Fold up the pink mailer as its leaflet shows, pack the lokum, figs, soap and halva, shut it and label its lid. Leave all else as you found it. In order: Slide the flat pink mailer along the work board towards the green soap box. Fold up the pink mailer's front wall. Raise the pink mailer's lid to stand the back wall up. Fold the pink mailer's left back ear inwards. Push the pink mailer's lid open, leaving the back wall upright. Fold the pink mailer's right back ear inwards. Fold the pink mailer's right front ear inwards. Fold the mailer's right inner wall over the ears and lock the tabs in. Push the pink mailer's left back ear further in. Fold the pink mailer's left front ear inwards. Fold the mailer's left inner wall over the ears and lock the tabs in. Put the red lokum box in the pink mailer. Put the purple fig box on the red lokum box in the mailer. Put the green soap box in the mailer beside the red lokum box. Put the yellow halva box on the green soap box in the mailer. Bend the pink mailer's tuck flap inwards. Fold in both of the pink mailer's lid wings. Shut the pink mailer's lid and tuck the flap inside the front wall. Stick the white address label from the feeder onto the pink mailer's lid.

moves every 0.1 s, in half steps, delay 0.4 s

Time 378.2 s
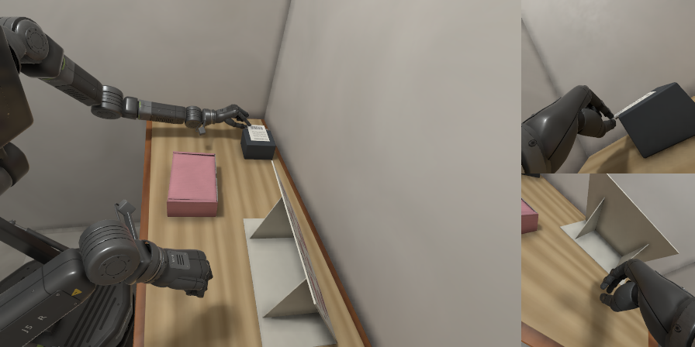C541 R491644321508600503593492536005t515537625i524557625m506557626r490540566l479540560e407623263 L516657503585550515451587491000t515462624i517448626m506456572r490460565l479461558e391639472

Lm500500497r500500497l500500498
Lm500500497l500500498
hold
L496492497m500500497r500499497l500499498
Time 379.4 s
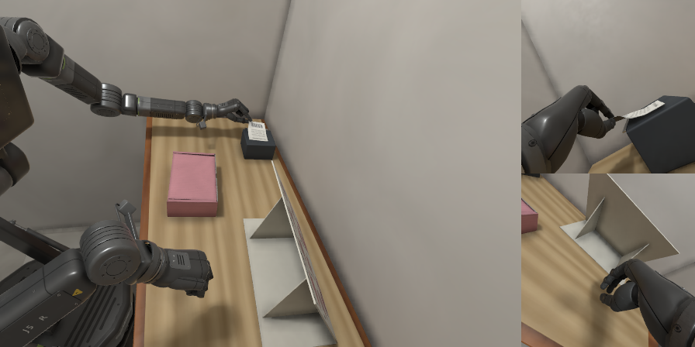C541 R491644321508600503593492536005t515537625i524557625m506557626r490540566l479540560e407623263 L516646503585550515451587491000t515460623i517450625m506455563r490459557l479459551e389637475

hold
hold
L500470491500510500500
R496498502 L499450478498522501500
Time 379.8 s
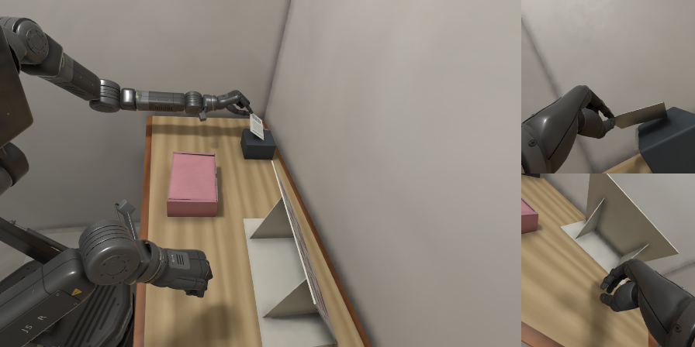C541 R491644321508600503593492536005t515537625i524557625m506557626r490540566l479540560e407623263 L516641503585550515451586491000t515460623i517450625m506455563r490457556l478458551e388636477

R486498528500496500500 L498452437496534502500
R470498559500494500500 L497478397494544506500
R459500588500492500500 L497492377494550506500
R454498604502490499500 L497496372493552504500
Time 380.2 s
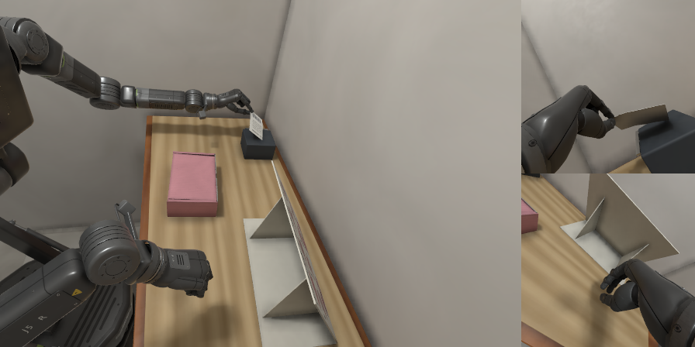C541 R491644321508600503593492536005t515537625i524557625m506557626r490540566l479540560e407623263 L516636501586550509450587495000t515460623i517450625m506455563r490457556l478458550e387631483

R451498612500488500500 L491500373493554504500
R450498613500488500500 L482500373494556506500
R448498614500488500500 L466502378492562507500
R447498613502490499500 L451504383492568507500
